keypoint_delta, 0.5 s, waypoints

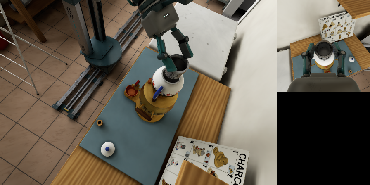R 140 291 222, 58 53 -62, -73 0 -68, 57. Camera 718, 10 91 39, 99 -11 0

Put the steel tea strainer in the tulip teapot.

R501519500490499490508499508
